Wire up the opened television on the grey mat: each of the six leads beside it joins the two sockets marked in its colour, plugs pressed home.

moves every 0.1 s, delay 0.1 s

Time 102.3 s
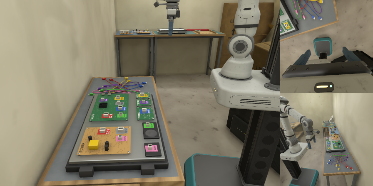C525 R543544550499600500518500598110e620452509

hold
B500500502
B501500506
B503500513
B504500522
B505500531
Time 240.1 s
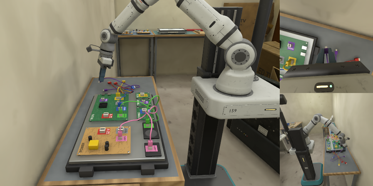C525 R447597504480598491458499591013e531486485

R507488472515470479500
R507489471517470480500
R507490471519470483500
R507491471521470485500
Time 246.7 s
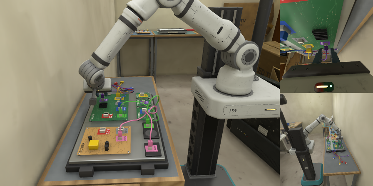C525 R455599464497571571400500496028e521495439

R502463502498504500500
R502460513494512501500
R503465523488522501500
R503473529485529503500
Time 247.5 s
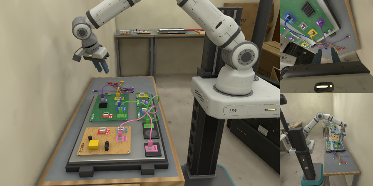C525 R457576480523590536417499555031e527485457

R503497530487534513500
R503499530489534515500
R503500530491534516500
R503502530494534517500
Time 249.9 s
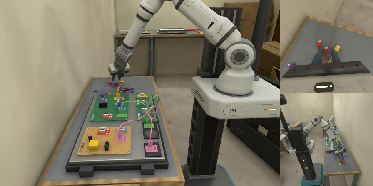C525 R461610543472579555589500546031e530489489

R500505501
hold
hold
hold
R499502499500501500497
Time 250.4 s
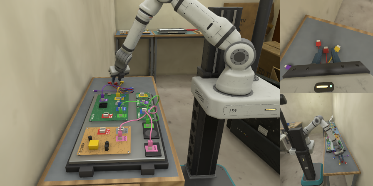C525 R461612544472579555589500546031e528491490

R499505499500502500497
R499509499
R499511500500501501500
R499508500
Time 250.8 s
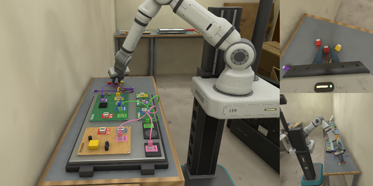C525 R461615544473578556590500544028e527493490

R500505500500501500500
hold
hold
R500499500500500500472
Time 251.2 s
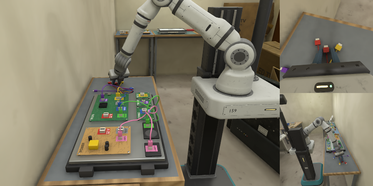C525 R461617544473578556590500543028e526495491

hold
hold
hold
hold
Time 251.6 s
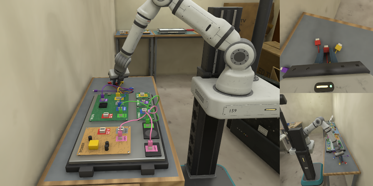C525 R461617544473578556590500543019e526495491

R500500499
hold
hold
hold
R500494499
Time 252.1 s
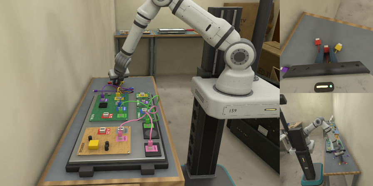C525 R461617543473578556590500543019e526495490

R499487497
R497475492500497500500
R494467488499494499500
R488464483497488498500
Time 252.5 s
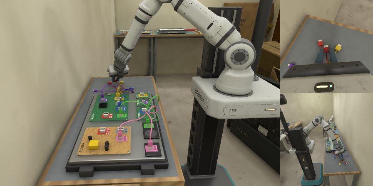C525 R460609541472578555589500546019e528491489

R484467479495483497500
R484473480495481496500
R487479482495481496500
R491485483496482496500
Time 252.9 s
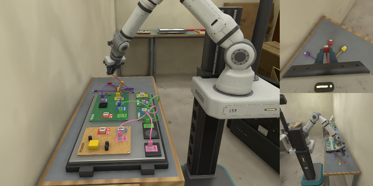C525 R454596533464583542575500566019e535482485

R494488485496483497500
R496491485496484496500
R497491485497483495500
R497491482497481494500
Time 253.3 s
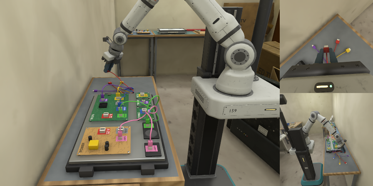C525 R451591526460587528557500582019e539478484

R497490479496478493500
R496490474495474491500
R496489470496470489500
R495490468497467486500
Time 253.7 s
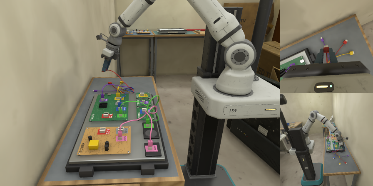C525 R450587516464593509525500597019e540477484

R496492468499465484500
R499495468501465482500
R502495468504466482500
R505495467507467482500
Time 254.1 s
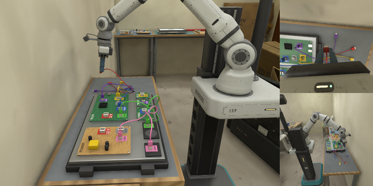C525 R449583502488599496473500596019e535480481

R507495467509467482500
R508496467512468482500
R509497466515469483500
R510498465517469485500
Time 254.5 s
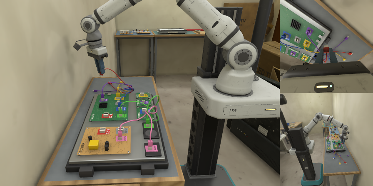C525 R452581488513598513431500572019e528485471

R510498464518470487500
R509498463520471489500
R509499460521472492500
R510501456521473494500
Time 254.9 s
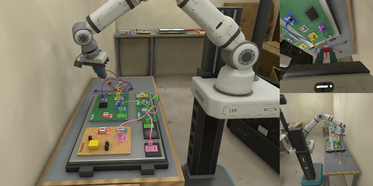C525 R456581472517586547406500534019e527486454

R511501453519475496500
R511503450515481498500
R511505448511486499500
R511511451506493500500
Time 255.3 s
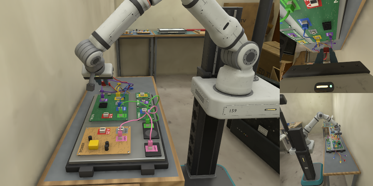C525 R461582451501570571400500501019e530485436

R510516456502498500500
R506520466
R504521476
R503517485
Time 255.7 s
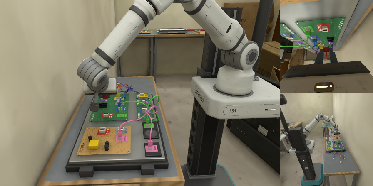C525 R464589433498567574400500497019e530491423

R502511491
R501506495
R501503498
hold
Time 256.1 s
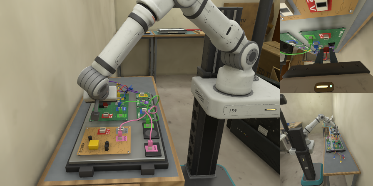C525 R465593430498568574400500497019e529494420

hold
hold
hold
R499503499
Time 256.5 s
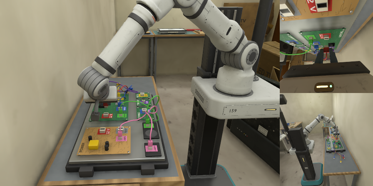C525 R465594430498568574400500497019e529494420

R499506499
R499509499
R499510499
R499511499
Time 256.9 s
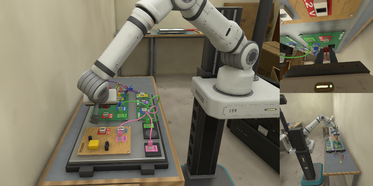C525 R465596429498568574400500497019e528496419

R499511500
R499507500
hold
hold
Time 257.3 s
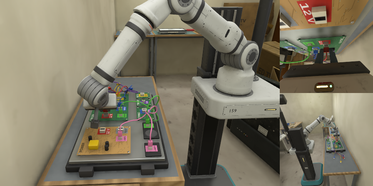C525 R464600429498568574400500497019e526499419

hold
R501500500
R501501501
R500502501
R500503501
R500504501
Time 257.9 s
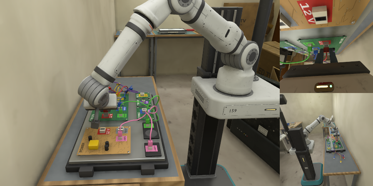C525 R464601429498568574400500497019e526499419

R500506501
R500508501
R500508501500500500500
hold
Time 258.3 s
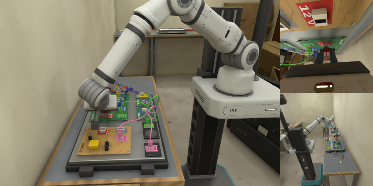C525 R464602429498567574400500497019e526500418

hold
hold
R500507501
R500509501
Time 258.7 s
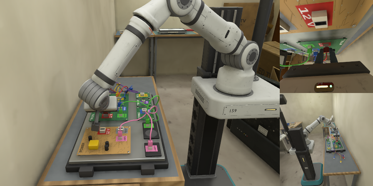C525 R464602429497567574400500497019e526500418

R500509501
hold
R500509501
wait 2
R500506501
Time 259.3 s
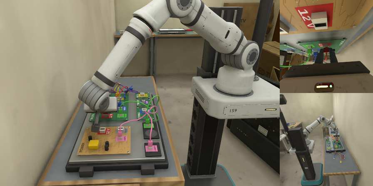C525 R464603429497566575400499497019e525501417

R500503501
R500500501
R500498500
hold
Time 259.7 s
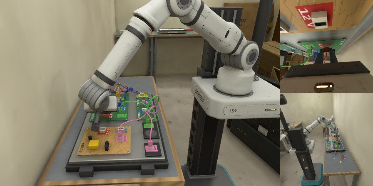C525 R464603429497567574400500497019e526500418

hold
R500498500500500500515
hold
hold
R500498500
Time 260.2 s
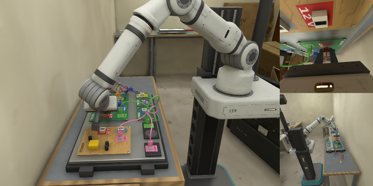C525 R464602429497568574400500497025e526500418

hold
hold
R500498498500500500496
R500494494
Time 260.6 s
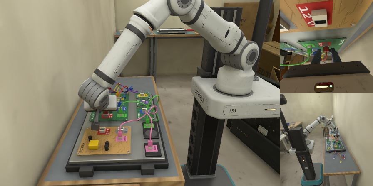C525 R464602429497567574400500497034e526500418

R500487490
R501478488
R501466490
R500453495
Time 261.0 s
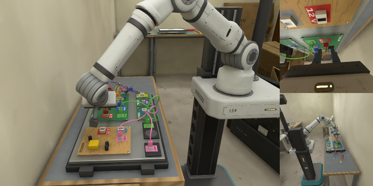C525 R464594425497567574400500497030e528498417

R500448500499504500500
R500451506496510500500
R500461512492518500500
R500473516488527502500
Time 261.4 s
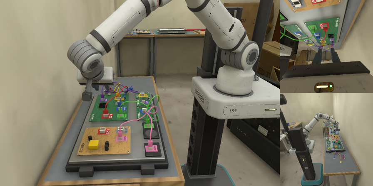C525 R465573426504571570400500507030e534488421

R499483518486533504500
R499491518486535506500
R500495519486536508500
R500497519487536510500
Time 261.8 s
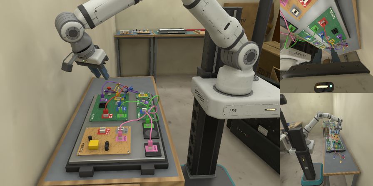C525 R464567433528585545415499553030e531486433

R500499520488535512500
R500501520490535513500
R500501520492536514500
R500503521494536515500
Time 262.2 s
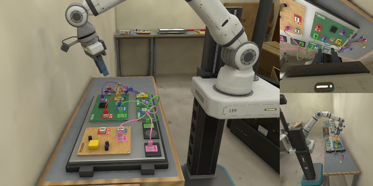C525 R464566442527595514456499590030e533479446

R500504523496535516500
R500504524499535516500
R500505525501535516500
R500507526503534516500
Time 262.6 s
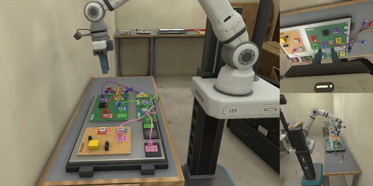C525 R464568452507600500508500600030e543471455

R500508528505533515500
R500508529507533514500
R500509530508532513500
R500510530509531511500
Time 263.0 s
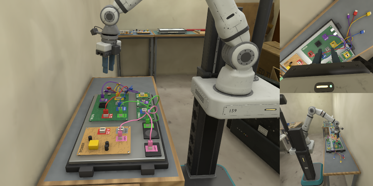C525 R464572465486599510556500583030e550466459

R500511532510530510500
R499513534511529508500
R499514537511528507500
R500516540512528506500
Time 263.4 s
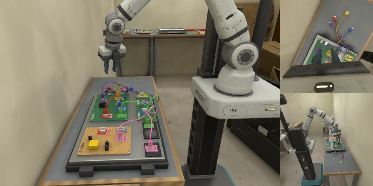C525 R464577479482593531586500551030e549466459

R500518544513528505500
R500520549513528503500
R500523552512526502500
R500525554511524501500
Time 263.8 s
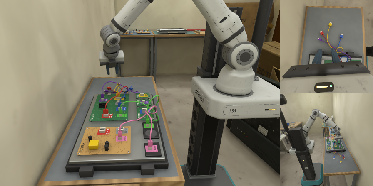C525 R464585499494585553599500512030e539474462

R500526555510520500500
R501528555508517500500
R501530553506513499500
R501530549504508499500
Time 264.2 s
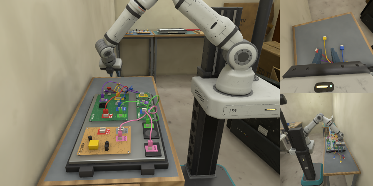C525 R464597523511577563599500483030e526488472

R501528540
R501523530501501500500
R501518520
R500513511
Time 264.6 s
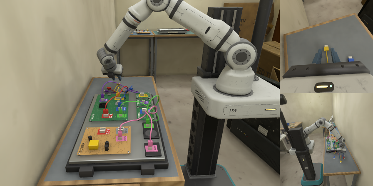C525 R464609539515575564597500478030e520499482

R500508505
R500504502
hold
hold
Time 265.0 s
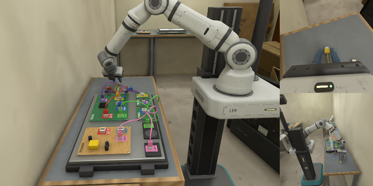C525 R464612542515575564597500478030e518503485

hold
R501502500501500500500
R501505500502501500500
R501509501503501500500
R500510501503501500500
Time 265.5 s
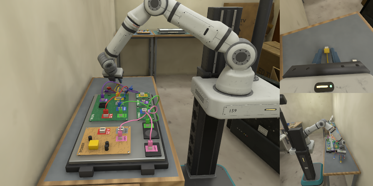C525 R464614542515574566597500477030e518503485

R501509500
R500505500501500499500
hold
R500500499500500500500
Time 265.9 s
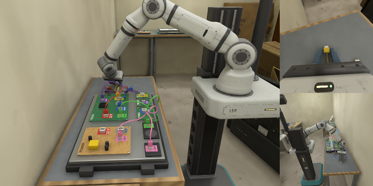C525 R464617542516572567597500476030e516507484

hold
R501500500500500500470
hold
hold
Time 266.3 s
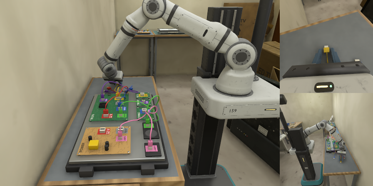C525 R465617542516572567597500476030e516507484

hold
hold
hold
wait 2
R500494500
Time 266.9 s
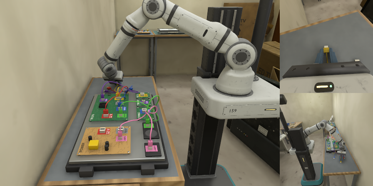C525 R465617542516572567597500476019e516507484

R500487499
R501475497
R503465495499498500500
R506456490496491501500
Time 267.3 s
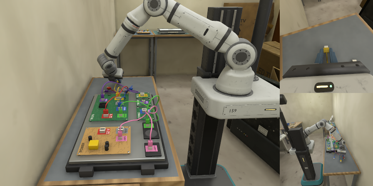C525 R465611541516572567597500477019e518503484

R510453485492483501500
R512457482489476501500
R512465482487471500500
R511472482486470498500
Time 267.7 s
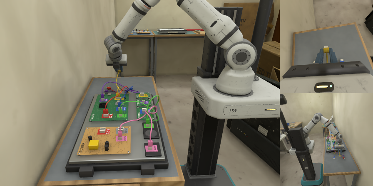C525 R469592535500579561600500500019e533482480

R510478484487472497500
R508483485488474496500
R508486487490476495500
R508488487491477494500
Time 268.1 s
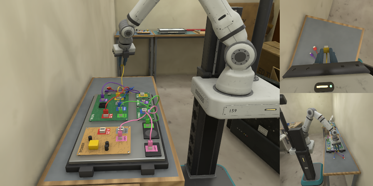C525 R473582528481589541591501542019e550469479

R508490487491476494500
R508490486491475493500
R508490485491473491500
R509490483492470489500
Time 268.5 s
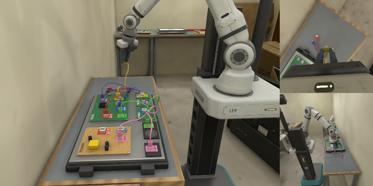C525 R477577523478595521571501571019e557465479

R510491483493468487500
R511491482494466486500
R511492481495465485500
R512493481497464484500
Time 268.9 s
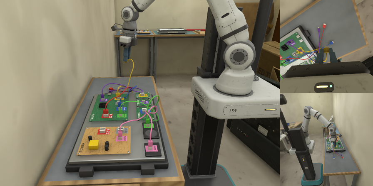C525 R481573515491600503531500595019e557464480

R512494481499464484500
R512495480502464484500
R512496480504465484500
R512498480506465485500
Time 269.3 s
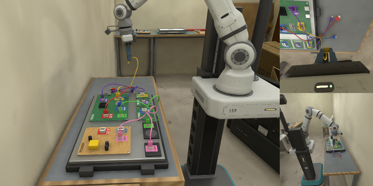C525 R486570507514599503477500597019e554466477

R512499481508465486500
R512501480510464487500
R512503480512465488500
R513505479513465490500
